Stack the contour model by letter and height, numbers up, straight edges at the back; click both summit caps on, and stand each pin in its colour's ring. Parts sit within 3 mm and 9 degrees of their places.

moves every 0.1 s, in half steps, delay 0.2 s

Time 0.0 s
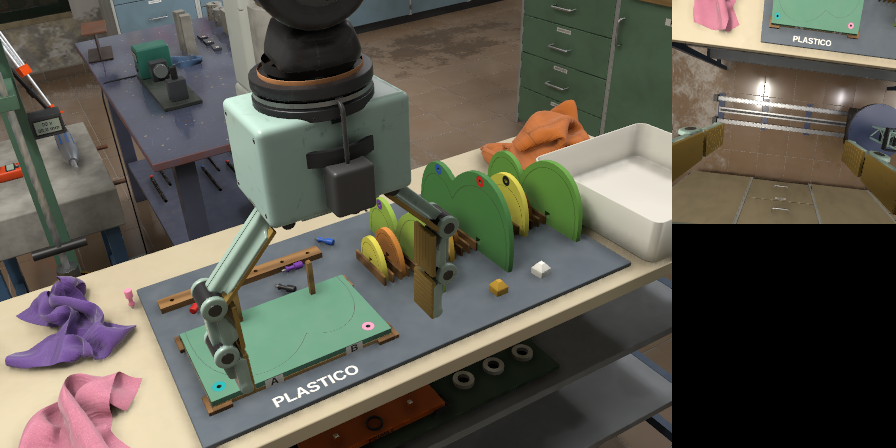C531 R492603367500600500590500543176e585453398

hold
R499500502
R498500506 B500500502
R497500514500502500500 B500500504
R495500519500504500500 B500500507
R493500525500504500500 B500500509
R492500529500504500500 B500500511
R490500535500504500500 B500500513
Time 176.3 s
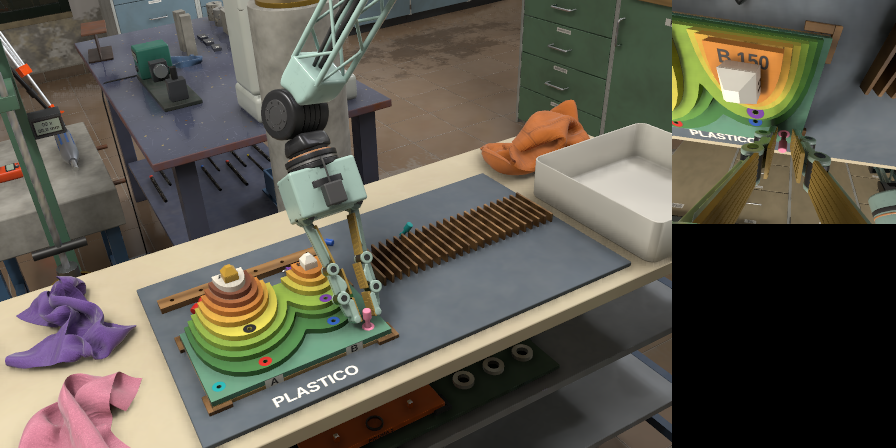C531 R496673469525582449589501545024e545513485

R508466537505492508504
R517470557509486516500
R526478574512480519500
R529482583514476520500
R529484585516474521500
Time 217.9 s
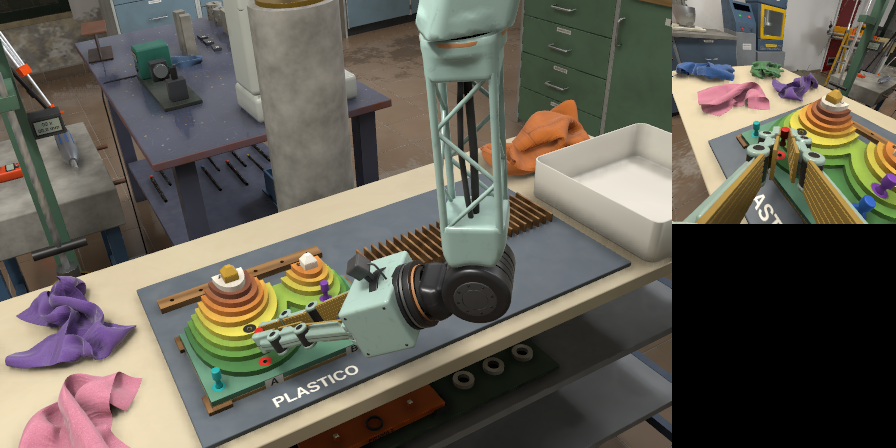C531 R462665444414542528531500595012e535511420

hold
hold
R500504500499500497500
R499508502
R497514501499500497500
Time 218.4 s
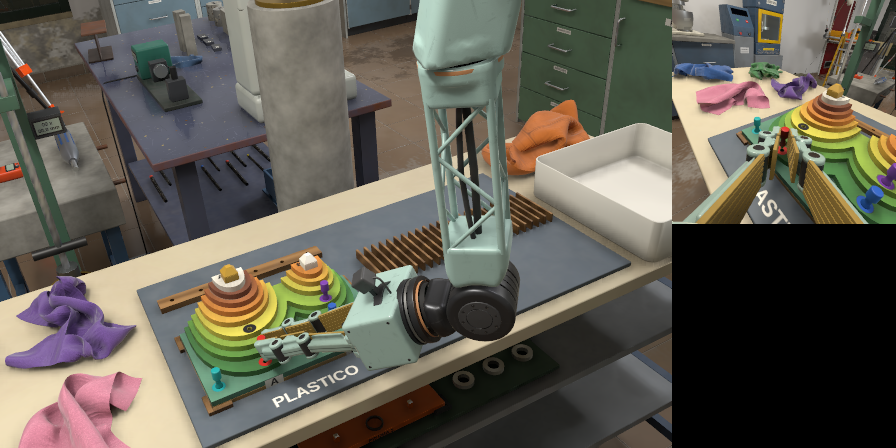C531 R462668443414541529532500595012e534515419

R498516499
R500514500
R500512500
hold
hold
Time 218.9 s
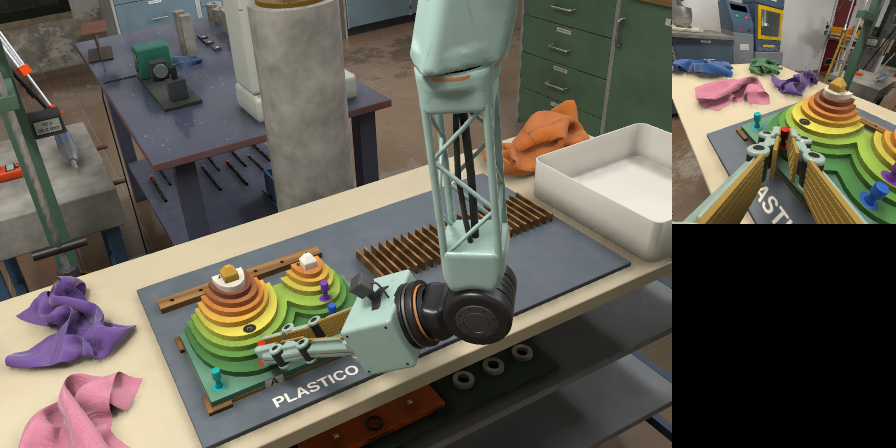C531 R462671443414542529532500595012e533517419

R500502500500500500512
hold
hold
R500500500
R502498501
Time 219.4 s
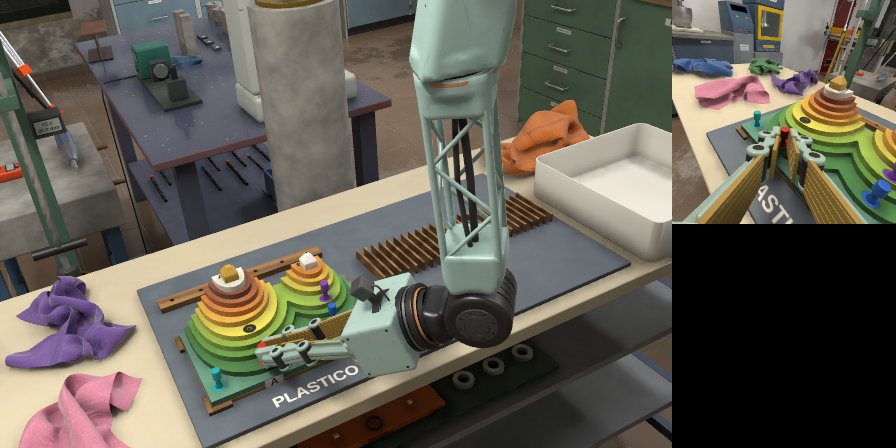C531 R462672443414542529532500595018e533518419

R504490499
R506480500499500497500
R509460505496500494500
R507444515491502488500
R502432529485502482500
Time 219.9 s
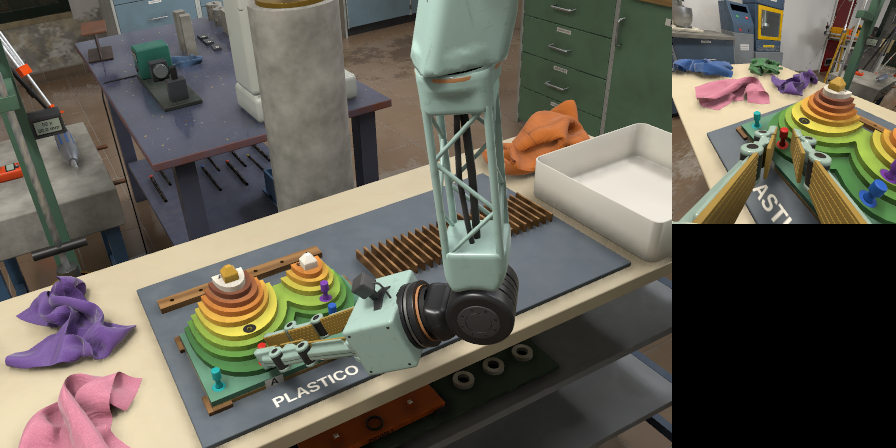C531 R463670443414543529532500595024e533516419

R495428537481502476500
R493424549478502473500
R492422557477502470500
R491436571478502466500
R489458583479502465500
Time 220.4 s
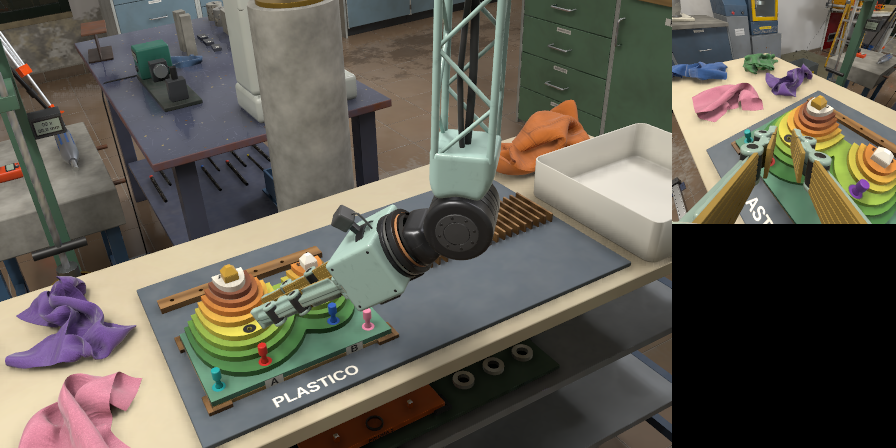C531 R463653451422558524534507594025e547488430

R485484594481502463500
R483498605484502462500
R485512601484500462500
R487524593486500463500
R490542579488498464500
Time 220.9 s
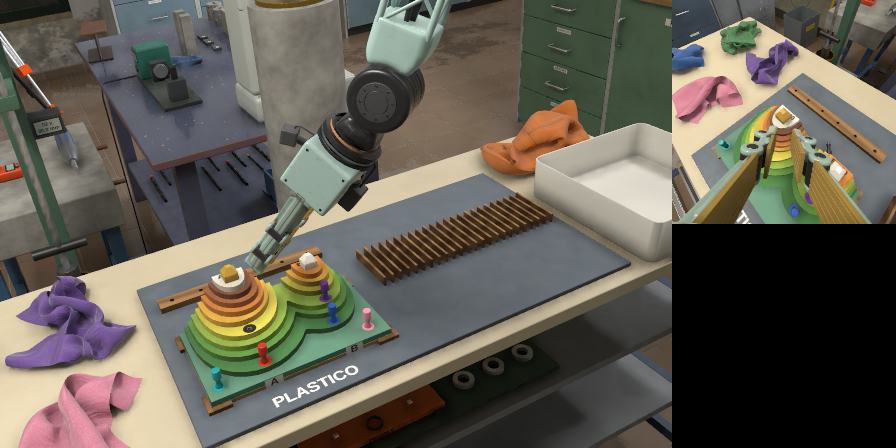C531 R459644473444581515540511591024e561471451

R493558561490496462500
R497572550492496463500
R497578544494496464500
R498578540495496466500
R497576537496496469500
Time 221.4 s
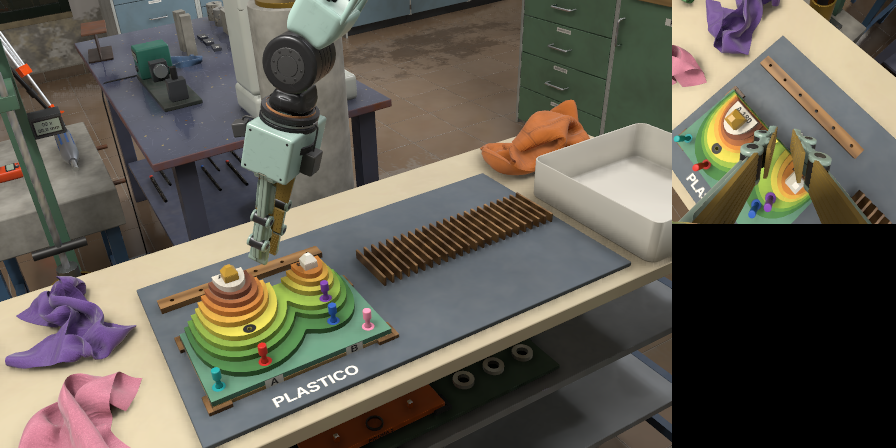C531 R456656492474597504541507591024e554486467

R500562530498498476500
R499542519501500485500
R502522507502500494500
R502508501
R500502500
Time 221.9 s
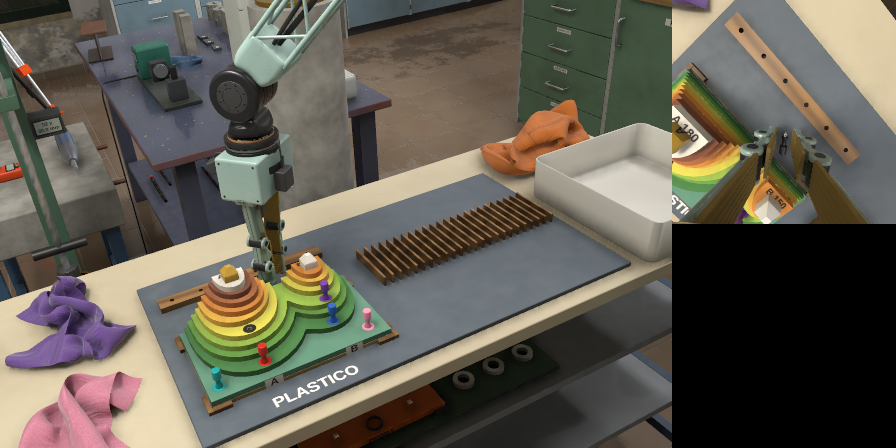C531 R456672501500600499539501592024e542511474

hold
hold
hold
R500508500
R499516502500502500500
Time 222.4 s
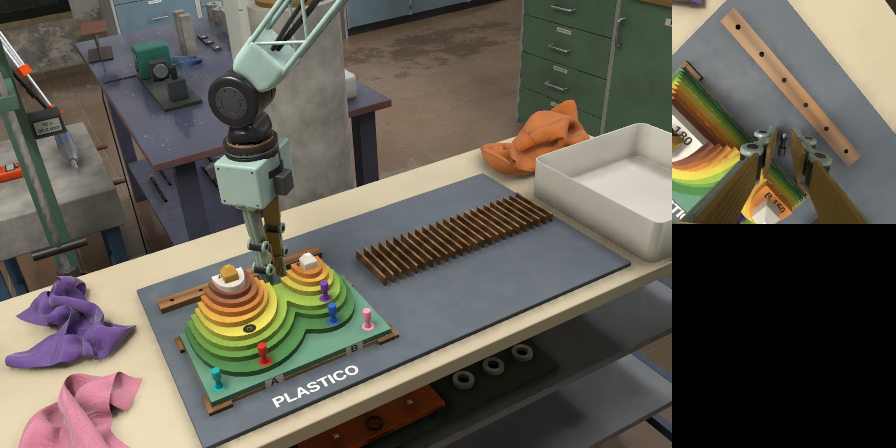C531 R456673501500600500539500592024e541512474

R499524502
R499524502500502500500
R500520500
R500516500
hold
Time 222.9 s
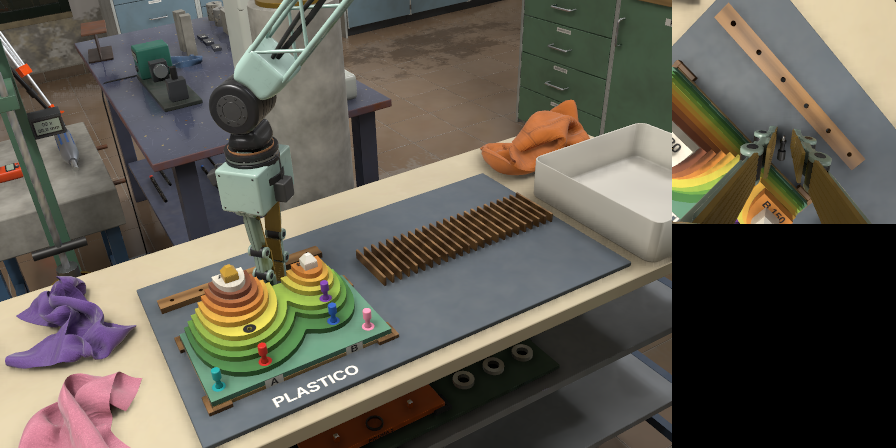C531 R456677501500600500540500592024e540514475

hold
hold
R500500500500500500476
hold
hold
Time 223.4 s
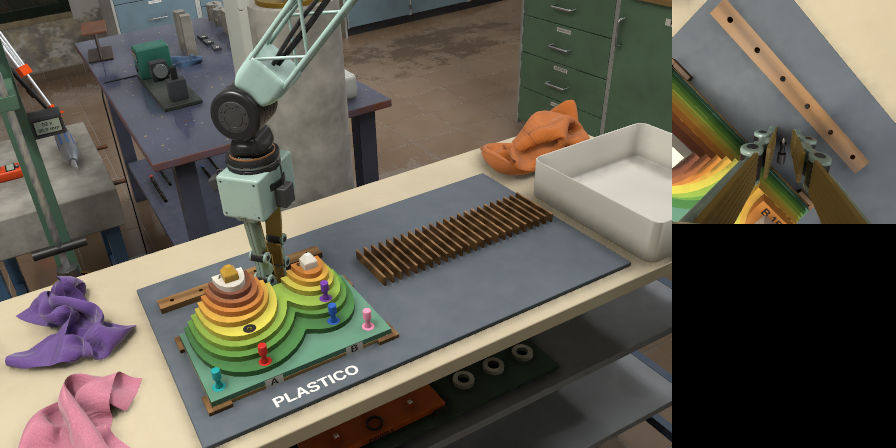C531 R456679501500600500540500591024e540516475

hold
hold
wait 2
R498500499500496500500
R494498500500488500500
R487498502500478500500
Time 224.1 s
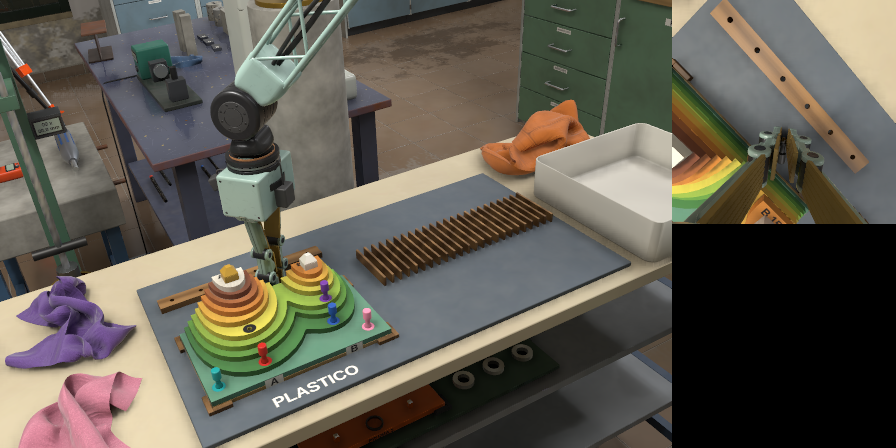C531 R456679501500600500540500591010e540516475

R482500502500472500500
R480502501500468500500
R480500501499468502500
R482500502499468502500
R484500503499470502500
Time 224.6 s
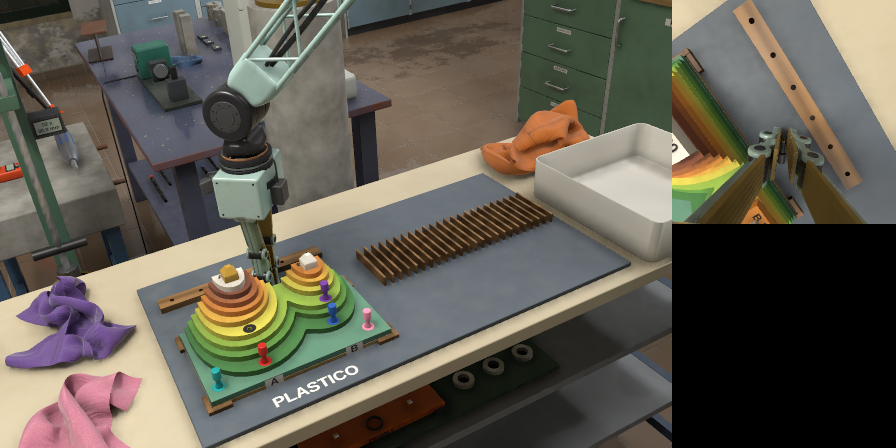C531 R452679501500600500522500598010e539519475

R487502502500476500500
R491502501500484500510
R496500501502492501500
hold
hold
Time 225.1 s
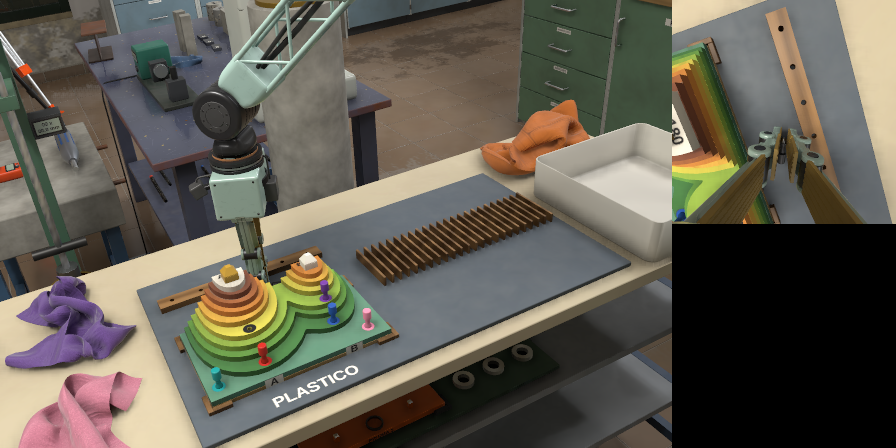C531 R449679502500600500498500600010e537522475

hold
hold
hold
R500494500
R503486499499500502508
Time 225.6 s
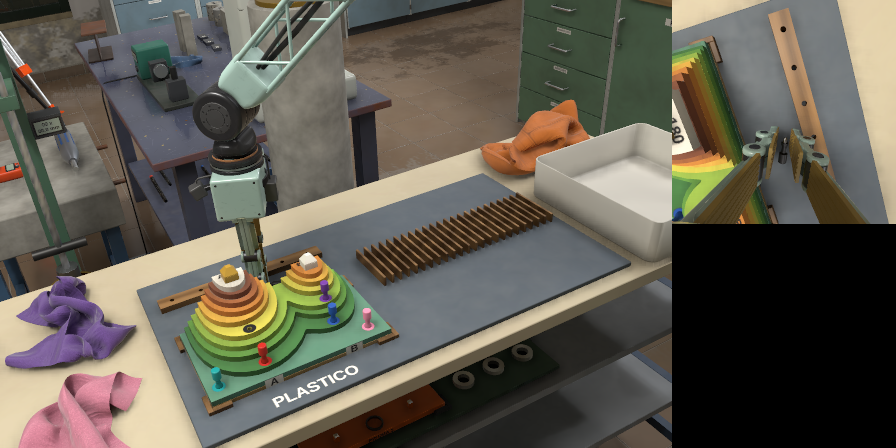C531 R449679502500600500497500600020e538521474

R509478499497500508500
R517476500496498516500
R528478500496498522500
R534482500497500525500
R532486501499502521500
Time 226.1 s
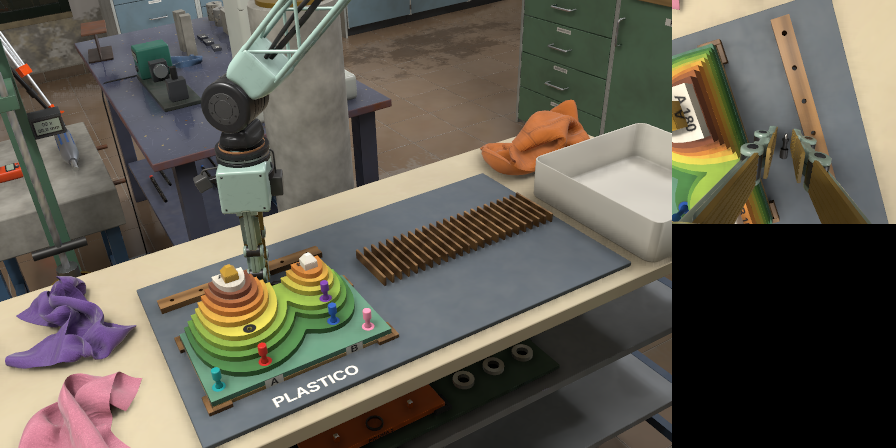C531 R450676501495600499497501600029e541514475

R525492503502502513500
R512496502
R504498501500500500500
hold
hold
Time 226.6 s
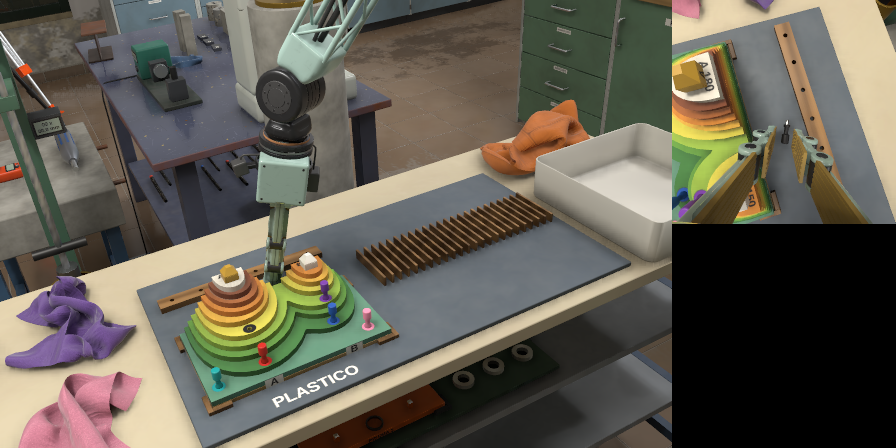C531 R457672502478598500497500600028e548500477

R499508502
R499518504500498500500
R499524504
R497524503500498500500
R497518501
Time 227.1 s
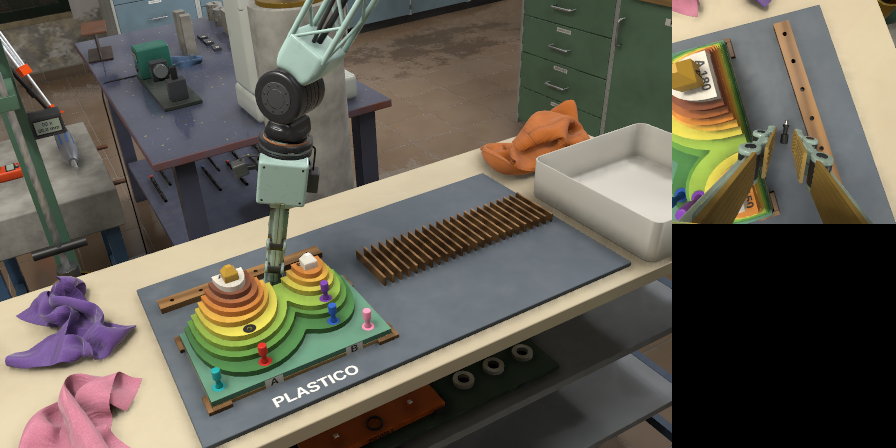C531 R457674502479598499497500600028e547502478

R497514501
R500508500
hold
R500502500500500500472
R500500500
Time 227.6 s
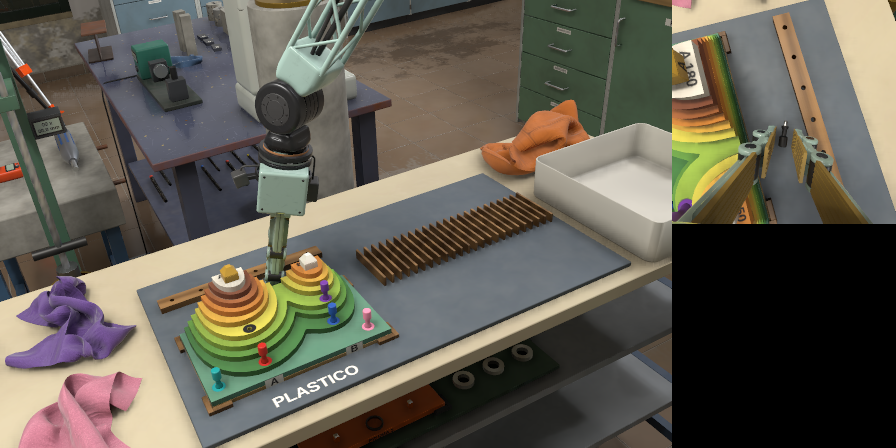C531 R456678503479598499496500600028e546505478

hold
hold
hold
hold
R501498498
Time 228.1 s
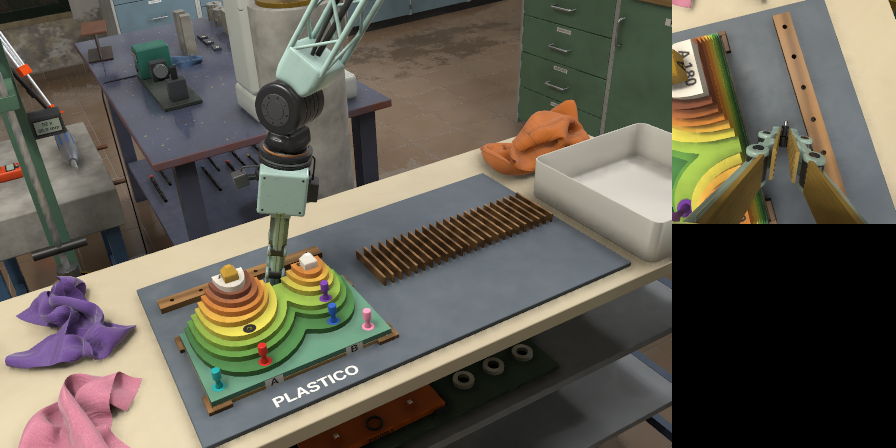C531 R456678503479598499496500600013e546506478

R501490498500498500500
R501478496501496498500
R502462490504488495500
R500450483508480490500
R499442478512472485500
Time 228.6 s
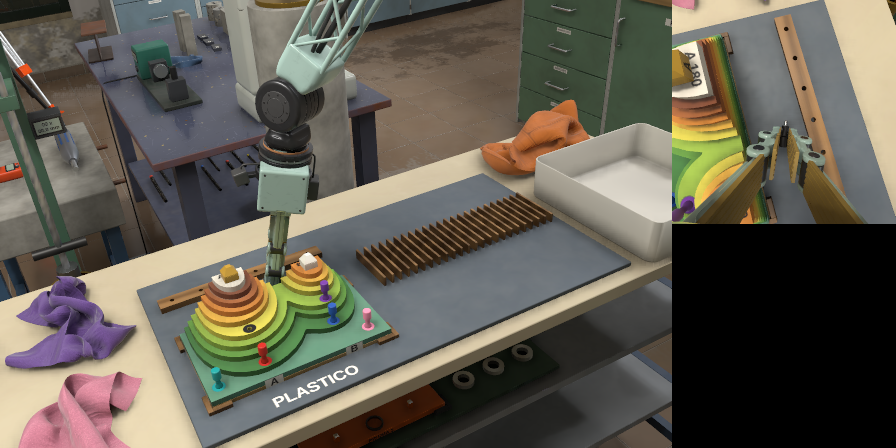C531 R456676502479598499494500600012e546504478

R497442478512468483500
R496446475515466482500
R496444475518468481500
R496444475519470482500
R498446476520470480500
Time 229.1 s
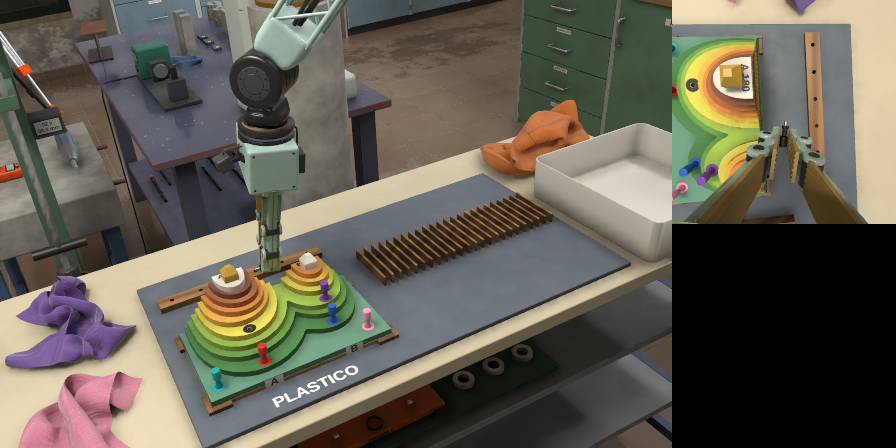C531 R456663497489599504470493595012e547497470

R496448475522470480500
R497452473522472480500
R495458468524472481500
R495468462525472479500
R493476455527474480500
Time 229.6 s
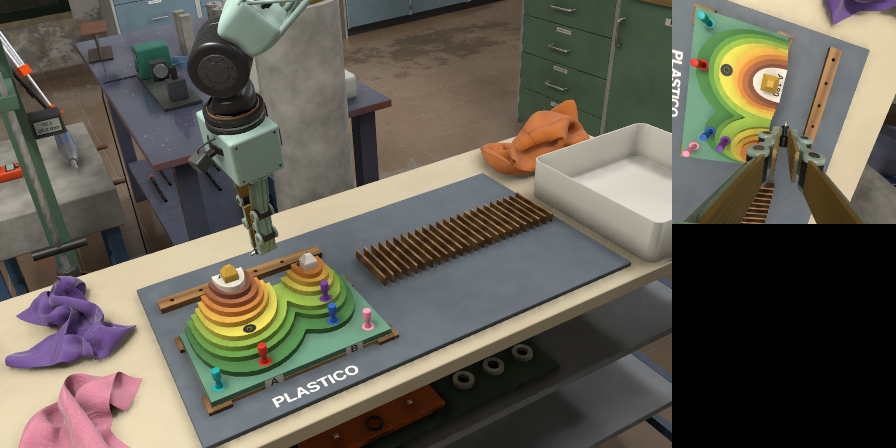C531 R456649491502598519444485582012e546494457

R494484451527474480500
R493486450527474480500
R494486451527474478500
R493486450529476479500
R493486449530478481500
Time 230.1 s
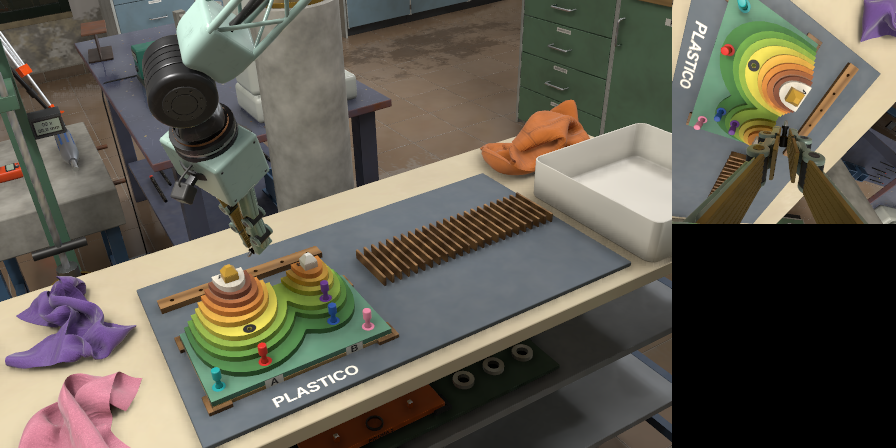C531 R454643480510591540424481562012e542498439

R493488450530478481500
R494490453530478481500
R496504458530480481500
R495518462532480482500
R495532468535482481500
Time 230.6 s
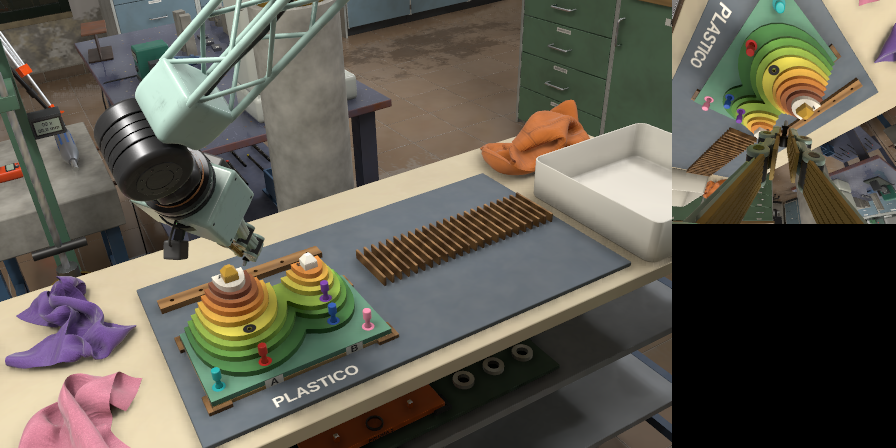C531 R453639467514577563410483540012e537506421

R496542471535482481500
R497548473537484481500
R497546473537484481500
R495546473536482483500
R497546473535482485500
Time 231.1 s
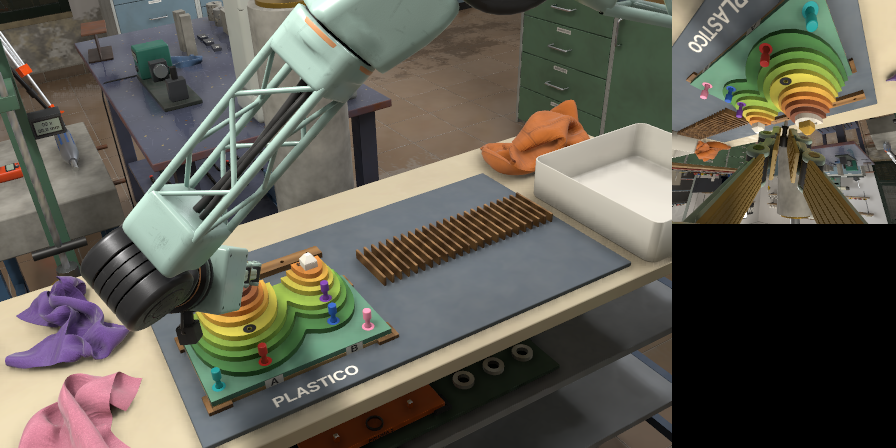C531 R452646459514554583403491522012e531527405

R496546475534484489500
R497546478529488489500
R499538485520492492500
R500528494511494498500
R501516498
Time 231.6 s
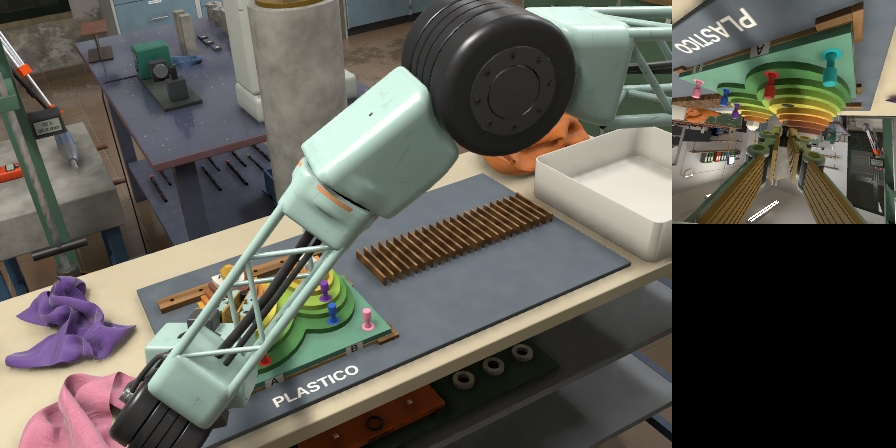C531 R451657453508528596400499509012e528553392

hold
hold
hold
R500502500501500498500
R500504500503500499500
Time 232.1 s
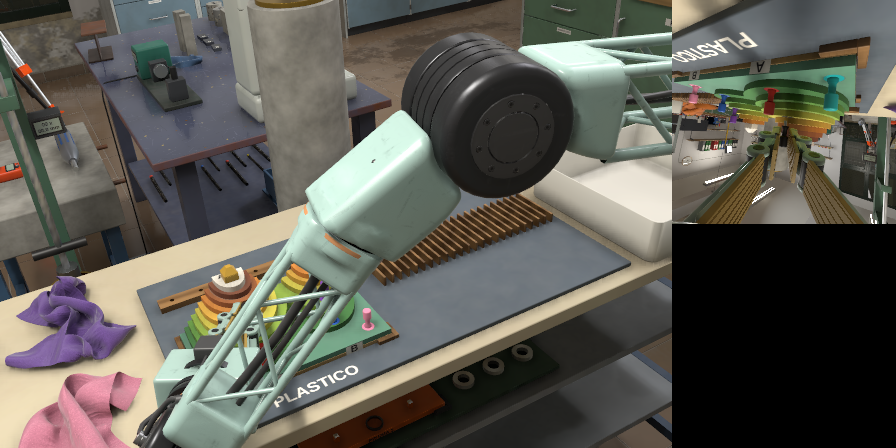C531 R451661452506523597400499506012e528559390

R500508500504500499500
R500512500504500499500
R500512500
R498512499
R500512500
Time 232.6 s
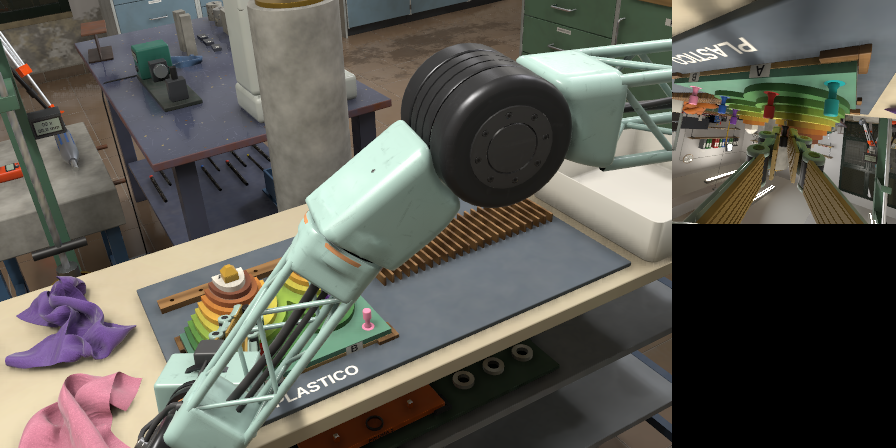C531 R451663452506521598400500506012e527562390

R500510500
hold
hold
hold
R500500500500500500511
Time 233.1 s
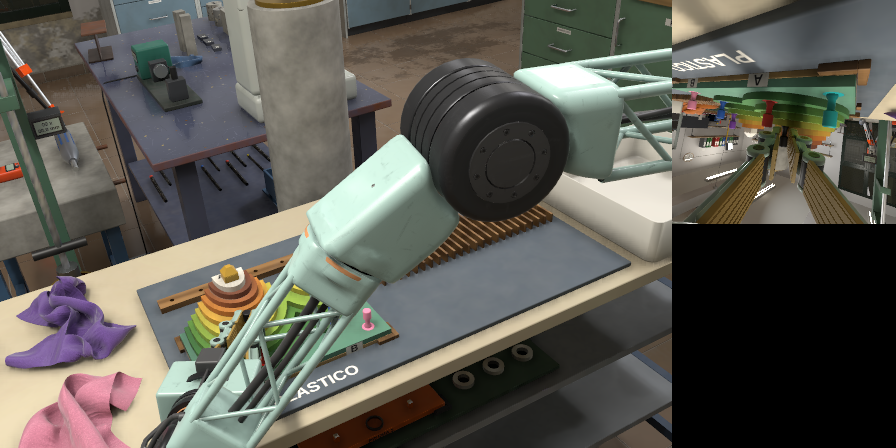C531 R451665452506520598400500506012e527565390

hold
hold
hold
hold
hold
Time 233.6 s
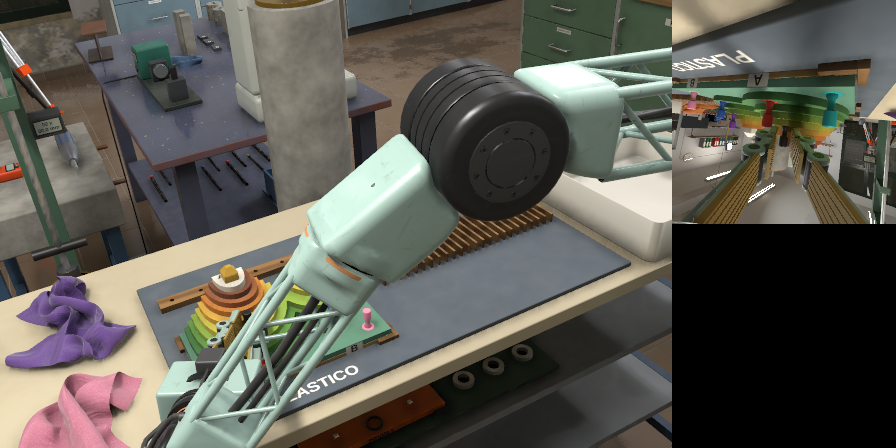C531 R451665452506520598400500506024e527565390

R501496498
R500488494
R498472487
R497450478
R497426473500500500526
R498406471
R499400474500502500500
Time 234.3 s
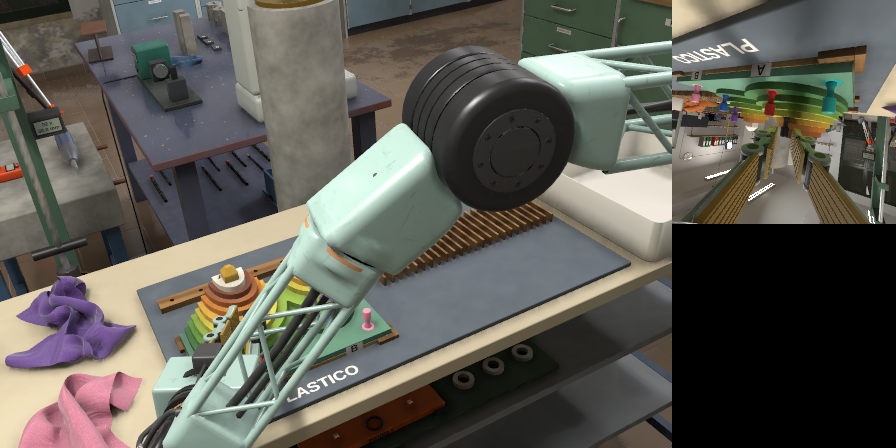C531 R450660449505520598400500506024e528560388

R499398474
R499414478
R499436485
R499466491
R499486496
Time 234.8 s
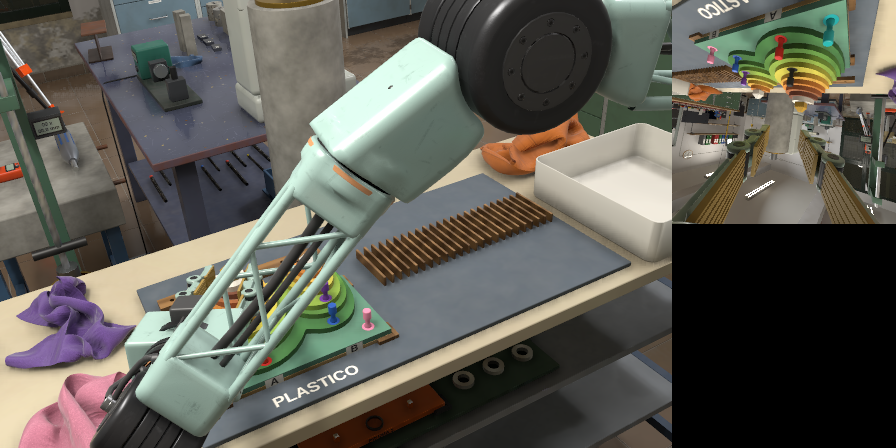C531 R450635442505521598400500505050e532541385

hold
hold
hold
hold
hold
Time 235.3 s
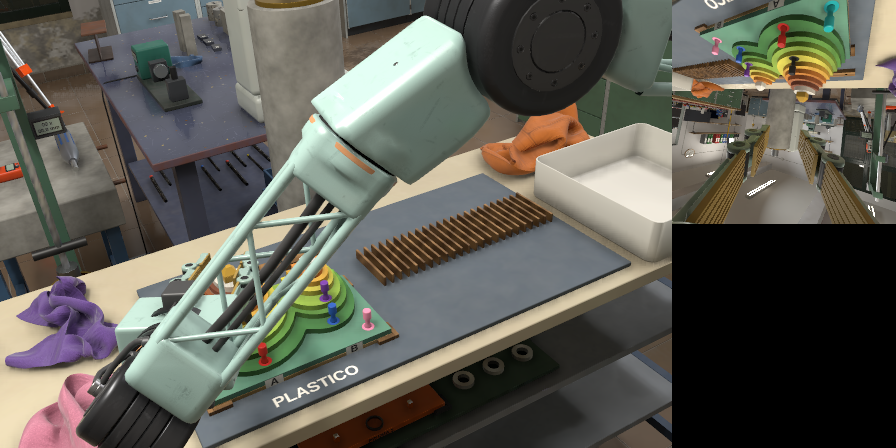C531 R450631441506520598400500506050e533538385

hold
hold
hold
hold
hold
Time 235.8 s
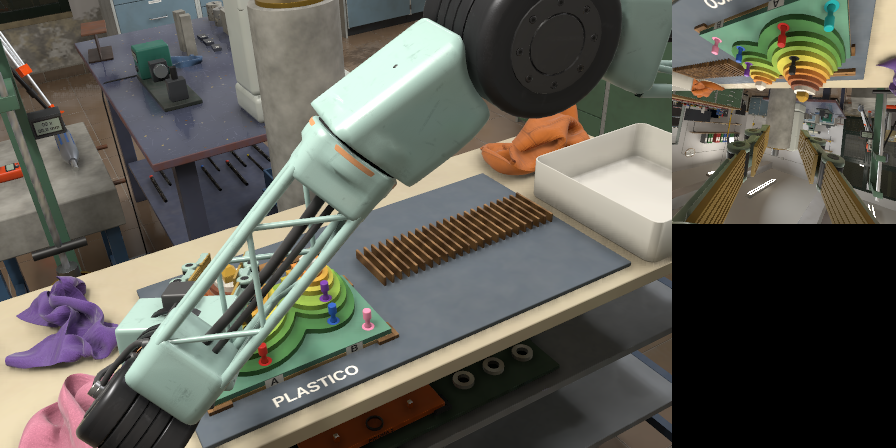C531 R450631441506520598400500506050e533539385

hold
hold
hold
hold
hold
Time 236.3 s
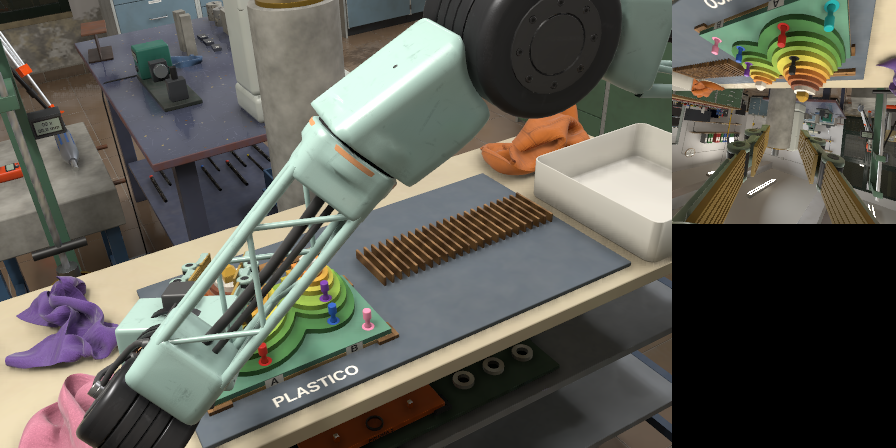C531 R450631441506520598400500506050e533539385

done
